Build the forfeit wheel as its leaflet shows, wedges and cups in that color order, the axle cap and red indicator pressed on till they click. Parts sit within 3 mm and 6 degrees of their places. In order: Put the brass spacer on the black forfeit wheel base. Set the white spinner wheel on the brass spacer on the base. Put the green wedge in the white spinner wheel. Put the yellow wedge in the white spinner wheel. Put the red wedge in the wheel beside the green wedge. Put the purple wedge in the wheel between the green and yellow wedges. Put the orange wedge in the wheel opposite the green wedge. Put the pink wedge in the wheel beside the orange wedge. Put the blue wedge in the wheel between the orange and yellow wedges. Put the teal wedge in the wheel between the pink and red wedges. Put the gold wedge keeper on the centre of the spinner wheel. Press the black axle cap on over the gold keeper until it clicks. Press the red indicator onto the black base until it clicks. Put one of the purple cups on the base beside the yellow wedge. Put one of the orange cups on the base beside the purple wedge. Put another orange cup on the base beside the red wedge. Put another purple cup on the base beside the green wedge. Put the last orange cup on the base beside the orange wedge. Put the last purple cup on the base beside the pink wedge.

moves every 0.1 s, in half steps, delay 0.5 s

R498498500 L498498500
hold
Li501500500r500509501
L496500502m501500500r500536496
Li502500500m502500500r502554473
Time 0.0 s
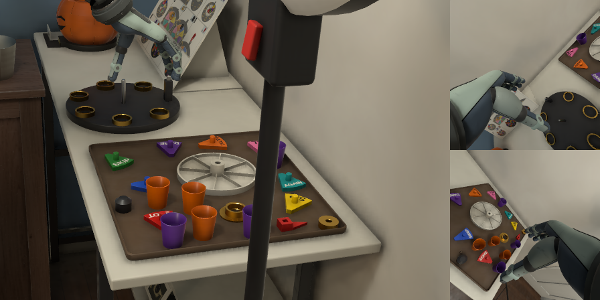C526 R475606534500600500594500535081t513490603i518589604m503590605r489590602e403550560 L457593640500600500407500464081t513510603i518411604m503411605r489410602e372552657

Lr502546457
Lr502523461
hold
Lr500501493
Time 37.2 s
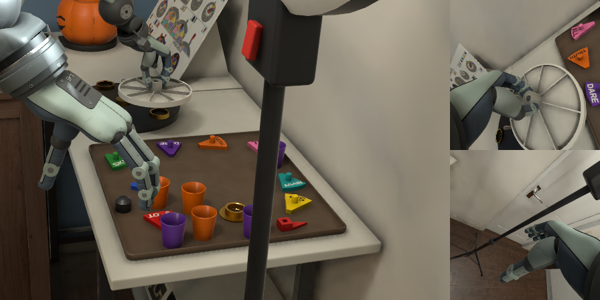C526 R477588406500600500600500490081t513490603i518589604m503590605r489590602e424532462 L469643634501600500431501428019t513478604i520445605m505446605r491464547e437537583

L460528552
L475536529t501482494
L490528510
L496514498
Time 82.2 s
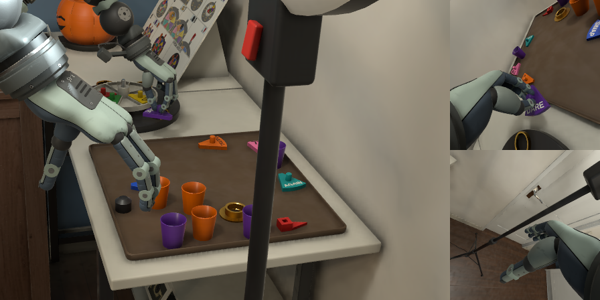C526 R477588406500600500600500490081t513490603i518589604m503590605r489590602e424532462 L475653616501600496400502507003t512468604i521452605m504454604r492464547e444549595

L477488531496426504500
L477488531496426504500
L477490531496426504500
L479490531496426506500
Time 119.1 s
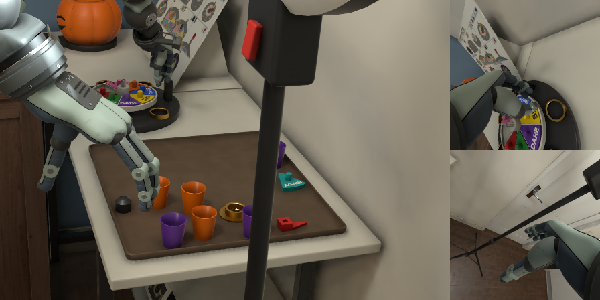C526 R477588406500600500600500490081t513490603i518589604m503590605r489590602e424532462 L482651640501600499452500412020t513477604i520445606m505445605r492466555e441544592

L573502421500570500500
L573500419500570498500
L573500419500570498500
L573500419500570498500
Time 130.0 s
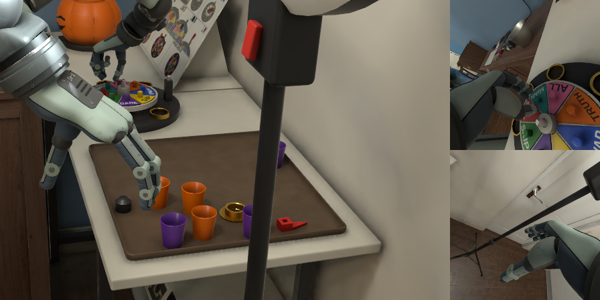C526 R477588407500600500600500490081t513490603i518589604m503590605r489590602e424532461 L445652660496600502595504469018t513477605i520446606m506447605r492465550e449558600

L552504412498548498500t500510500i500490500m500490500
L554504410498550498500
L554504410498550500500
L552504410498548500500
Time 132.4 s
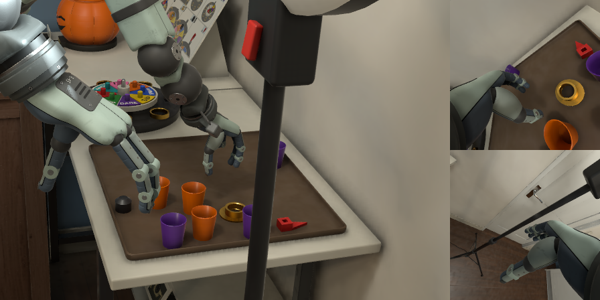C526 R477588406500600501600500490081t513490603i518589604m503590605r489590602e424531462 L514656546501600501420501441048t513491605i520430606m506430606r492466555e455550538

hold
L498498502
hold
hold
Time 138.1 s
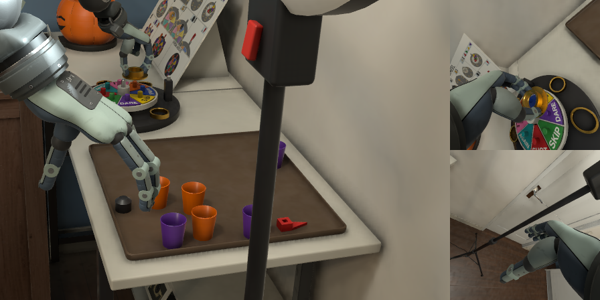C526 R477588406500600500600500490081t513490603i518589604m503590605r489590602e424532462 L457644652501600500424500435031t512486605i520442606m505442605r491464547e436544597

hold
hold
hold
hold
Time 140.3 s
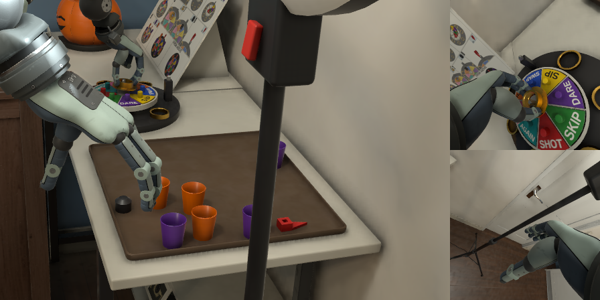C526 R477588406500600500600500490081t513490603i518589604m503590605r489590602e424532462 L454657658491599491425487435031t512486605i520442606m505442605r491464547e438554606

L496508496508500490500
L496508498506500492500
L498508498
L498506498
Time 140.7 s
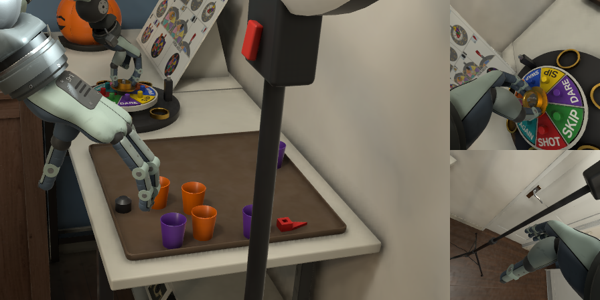C526 R477588406500600500600500490081t513490603i518589604m503590605r489590602e424532461 L454658658494600494425492435031t512486605i520442606m505442605r491464547e437554607

hold
hold
Lt501490498i500504499m500505498
Lt500497500i500502500m500502500
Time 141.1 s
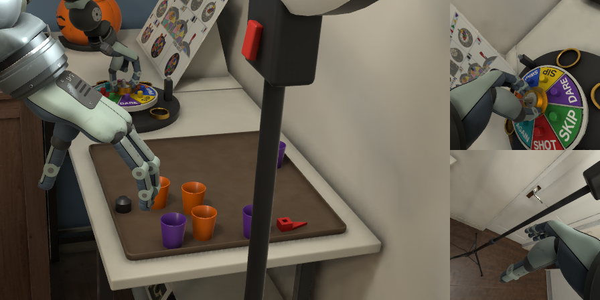C526 R477588406500600500600500490081t513490603i518589604m503590605r489590602e424532461 L454660657501600499424500435031t512486605i520442606m505442605r491464547e435555609

Lt500501500i500499500m500499500
hold
Lt500501500i500499500m500499500
Li500499500m500499500
Lt500503500i500496500m500497500
Lt500506500i500490500m500491500r500501502
Lt500504500i500488500m500489500r500502505
Lt500501500i500489499m500490500r501502506
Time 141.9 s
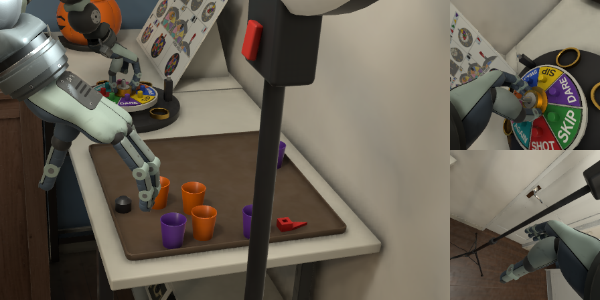C526 R477588406500600500600500490081t513490603i518589604m503590605r489590602e424532462 L454660657501600499424500435035t512488605i520441606m505440605r491464547e435555609

Lt501498500i500496500m500493500r501501505
Li500501500m500500499r500500504
L498494498i500503500m500503500
L498484498t500499500
L500470496500502500500r500500501
L507452482500510500500
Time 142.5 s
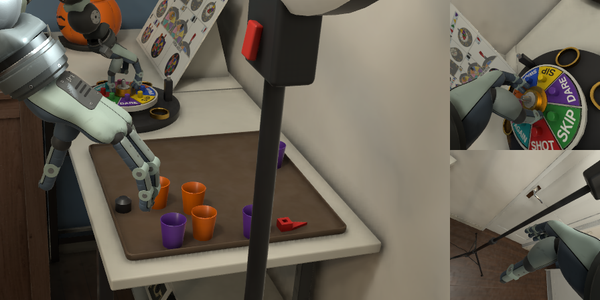C526 R477588406500600500600500490081t513490603i518589604m503590605r489590602e424532462 L454661657501600499424500435050t512491605i520428605m505428605r492466553e435556610

L515440463502522500500t500499500i500502500m500501500
L527456435500538500500t500500499i500501500m500501500
L533482413500552500500t500495500i500502500m500502500r500500499
L540498406500558498500t500499500m500501500r501500500
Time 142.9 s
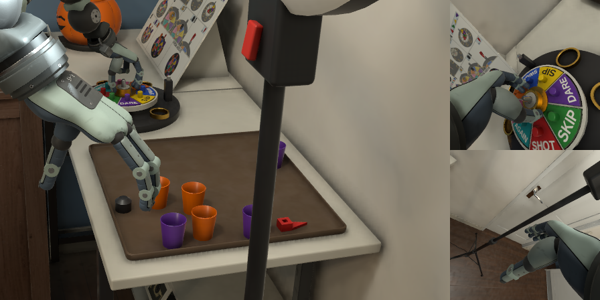C526 R477588406500600500600500490081t513490603i518589604m503590605r489590602e424532461 L454659657501600499424500435046t513490605i520431605m505431605r491466555e435554608

L540502404500560498500r501500500
L540502402498560500500t500495500i500503500m500503500r500500499
L540500402500560500500t500499500i500501500m500501500r499500500
L540500402500560498500t500498500i500501500m500501500
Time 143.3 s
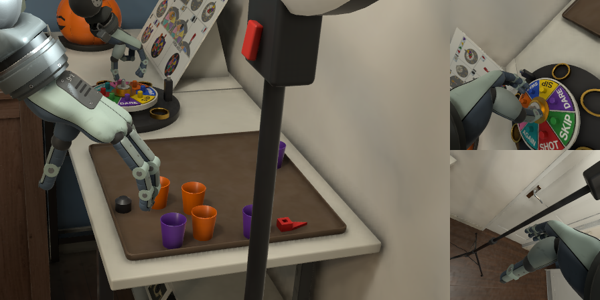C526 R477588406500600500600500490081t513490603i518589604m503590605r489590602e424532461 L458649647500600500413500452045t513489604i520432605m505432605r491466555e436547601

L540500404500560498500t500501500i500501500m500501500r500500501
L538502401498558500500
L534502401500558500500
L530500399500560500500
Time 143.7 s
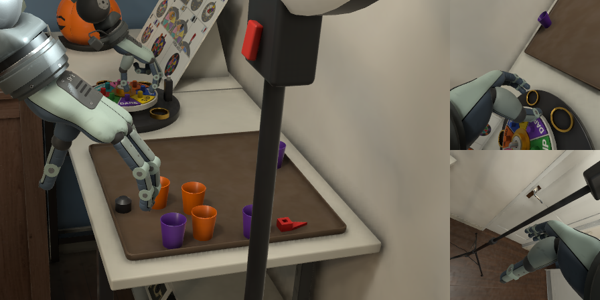C526 R477588406500600500600500490081t513490603i518589604m503590605r489590602e424532462 L468650624500600500400500499038t513485604i520435605m505434605r492466555e438546597

L524500397500560500500
L516502395498560500500
L506502394498558500500
L494502396500556500500
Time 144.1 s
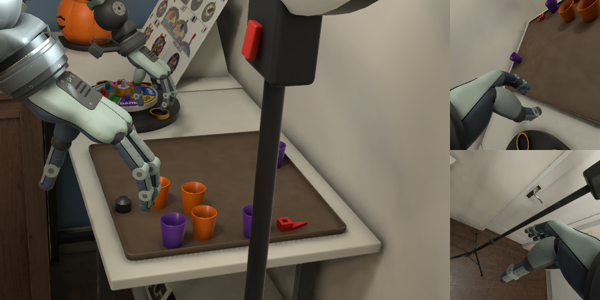C526 R477588406500600500600500490081t513490603i518589604m503590605r489590602e424532462 L475651606500600500407500537038t513486605i520435605m505435605r492466556e444546591

L484502395500554500500
L472502397500552500500
L462502400500548500500e517500431
L456504400500546500500e513502428
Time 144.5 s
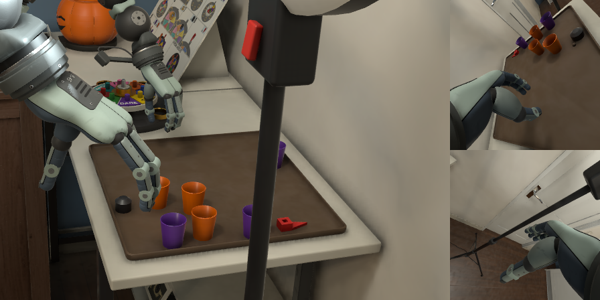C526 R477588406500600500600500490081t513490603i518589604m503590605r489590602e424532462 L480652581500600500436500577038t513486605i520436605m505435605r492466556e450546581

L456508404498544500500e511506430
L463526420498538500500
L472544443500528500500
L485546469500514500500
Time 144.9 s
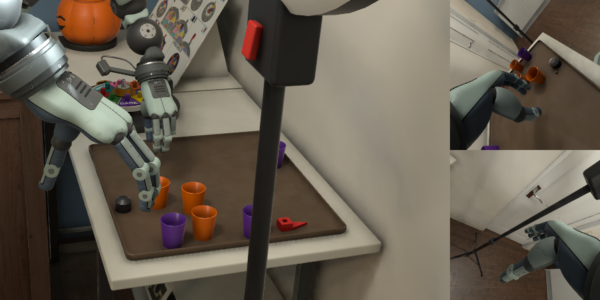C526 R477588406500600500600500490081t513490603i518589604m503590605r489590602e424532462 L476652562500600501465499594038t513486605i520436605m505435605r492466556e454546567

L494536490
L496518500
hold
hold
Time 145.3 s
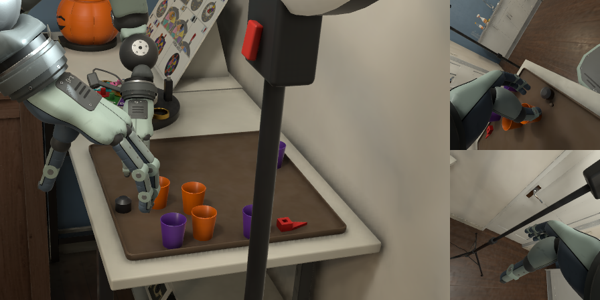C526 R477588406500600501600500490081t513490603i518589604m503590605r489590602e424532462 L467658543500600501497499600038t513486605i520436605m505435605r492466556e458549555

L498498500500502500500
hold
L500500500
hold
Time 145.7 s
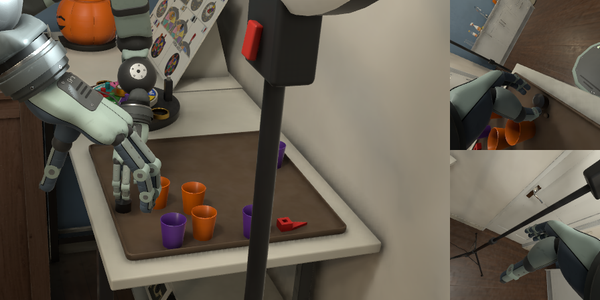C526 R477588406500600500600500490081t513490603i518589604m503590605r489590602e424532462 L466663541500600501498499600038t513486605i520436605m505435605r492466556e461553555

L498508502
L498518502
L500524500
L500526500t500498500i500501500m500502500
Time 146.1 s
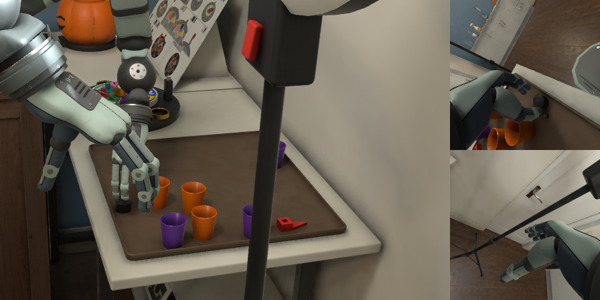C526 R477588406500600500600500490081t513490603i518589604m503590605r489590602e424532462 L466663541500600501499499600038t513486605i520436605m505435605r492466556e461553554

L500524502500498498500t500495500i500504500m500505500
L498520502
L498512500t500495500i500505500m500505500
Li500504500m500505500
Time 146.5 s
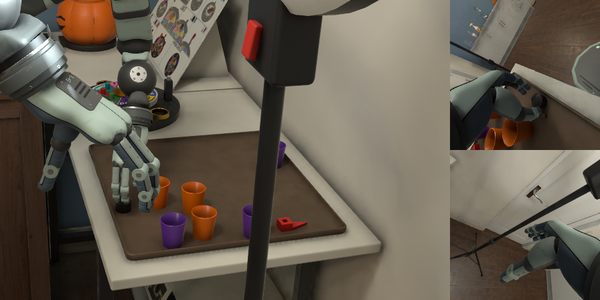C526 R477588406500600500600500490081t513490603i518589604m503590605r489590602e424532462 L467666541500600500499500600038t513486605i520436605m505435605r492466556e463556555

Li500504500m500505500
Lt501495500i500504500m500505500
Li500504500m500505500
Li500504500m500505500
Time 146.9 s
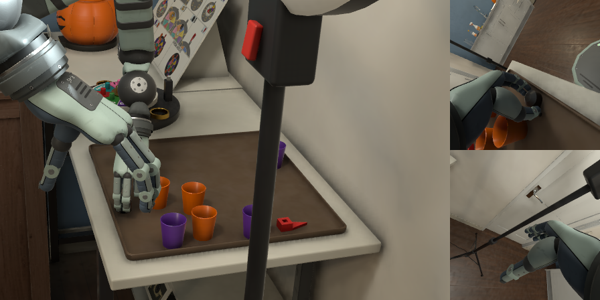C526 R477588406500600500600500491081t513490603i518589604m503590605r489590602e424532462 L467669541501600501498499600032t512484604i520439605m505440605r492466556e465559556

Lt500499500m501500500
Lt501487498i499504499m500505498r500500499
Lt503475493i499509497m499509495r500500497
Lt504466488i498513495m499514493
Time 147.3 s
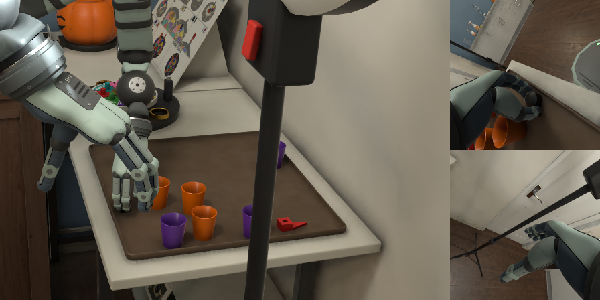C526 R477588406500600500600500490081t513490603i518589604m503590605r489590602e424532462 L467669541501600501498499600027t512484605i520444605m505445605r492466556e465559555

L498506500
L498494498i498513495r500500498
L500476500t504468488i498514495m499513494r500500498
L504448512498494500500m499514494r500500498
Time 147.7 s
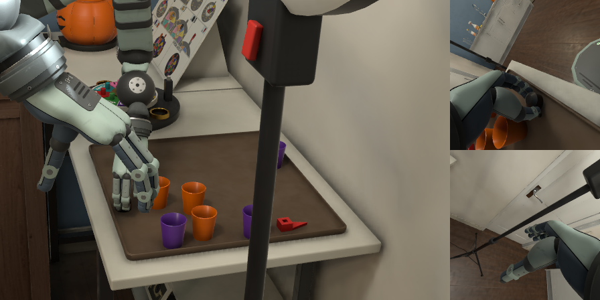C526 R477588406500600501600500490081t513490603i518589604m503590605r489590602e424532462 L467669541501600502498498600025t512484605i520446605m506447605r492466555e465559555

L509426528498486500500r500500498
L520432557500474500500
L531452581500462500500r500500498e472470549
L538468596500456500500
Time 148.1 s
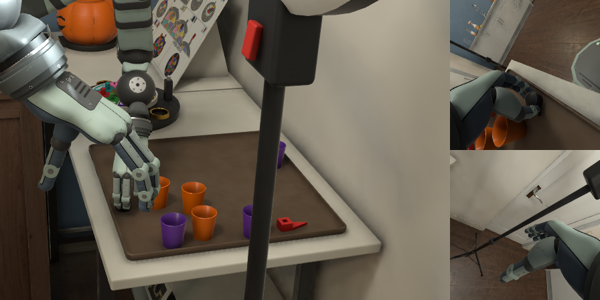C526 R477588406500600500600500490081t513490603i518589604m503590605r489590602e424532462 L467669541501600501499499600022t512481604i520446605m505447605r492466552e464557555

L540476602500454500500
L532480603500450500500t503470489r500499498
L522478605500448500500
L510478604500444500500
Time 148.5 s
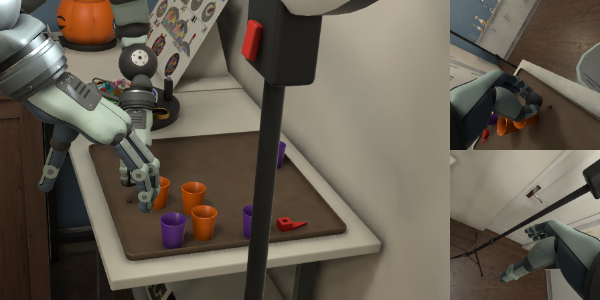C526 R476588406500600501600500490081t513490603i518589604m503590605r489590602e424532462 L471655552501600501480499598022t512481604i520446605m504447605r492466550e456547562

L498480604500442500500
L488482606500442498500r500499500
L480484605500440498500
L470486601500440500500
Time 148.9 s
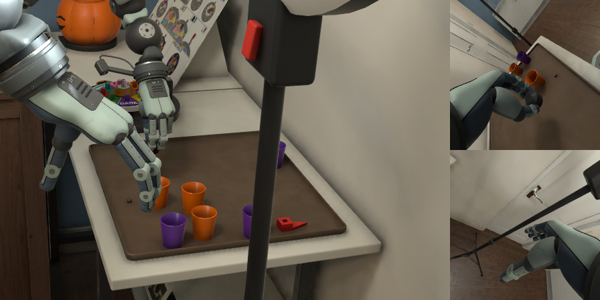C526 R477588406500600500600500491081t513490603i518589604m503590605r489590602e424532462 L478650571500600500451500587022t512481604i520446605m504447605r492466548e450545576

L464486599502440500500e473494523
L460486598502438500500
L458486596500438500500
L454486596500440500500
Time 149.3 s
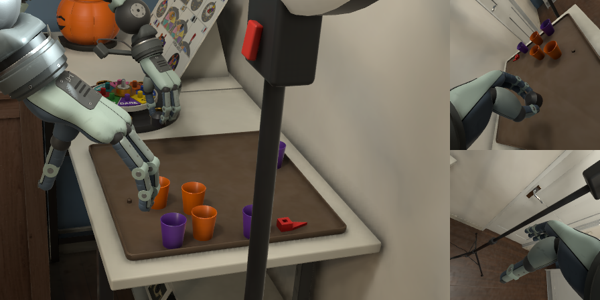C526 R477588406500600500600500490081t513490603i518589604m503590605r489590602e424532462 L478646594501600500419501559022t512481604i520446605m504447605r492465547e442542587

L454486596500440500500
L454486598500440502500e510508506
L456486596502440502500e520514505
L458490596502440500500e510512508
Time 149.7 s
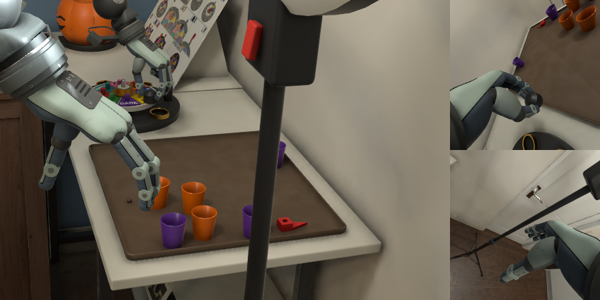C526 R477588406500600500600500490081t513490603i518589604m503590605r489590602e424532462 L470643618501600500401501512022t512481604i520446605m504447605r492464547e436541592

L458496592500442500500
L461522575500452500500
L472546553502464500500
L485550527502480500500
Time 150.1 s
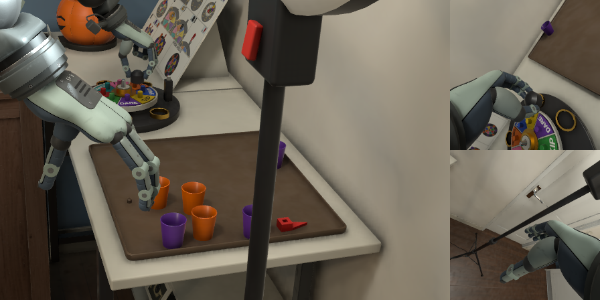C526 R477587406500600500600500490081t513490603i518589604m503590605r489590602e424532462 L461641637501600499404500473022t512481604i520446605m504447605r492464547e436542594

L494538508
L498518498
L498504496
hold
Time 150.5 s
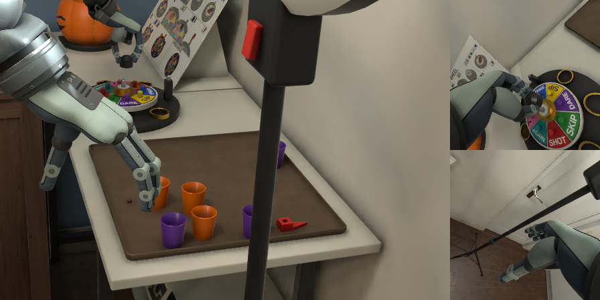C526 R477588406500600500600500490081t513490603i518589604m503590605r489590602e424532462 L454643654501600499421501439022t512481604i520446605m504447605r492464547e436547600

hold
L500502502
L502506502i498516494
L500510500
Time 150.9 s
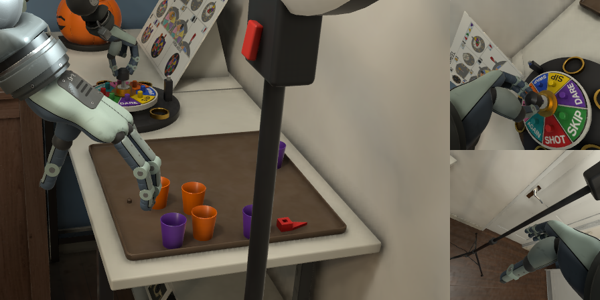C526 R477588406500600500600500490081t513490603i518589604m503590605r489590602e424532461 L453650657501600500424501435022t512481604i520446605m504447605r492464547e437550603

L498512498
L496512498
L498510498498500500500
L498506498
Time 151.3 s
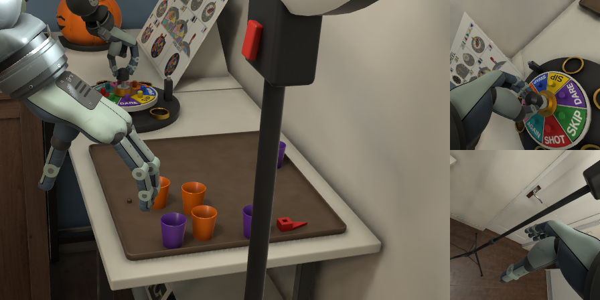C526 R477588406500600500600500490081t513490603i518589604m503590605r489590602e424532462 L453651657501600500424501435022t512481604i520446605m504447605r492464547e437550604

hold
hold
L498508498t504466487i496518493m500517492
L498516498t505465486
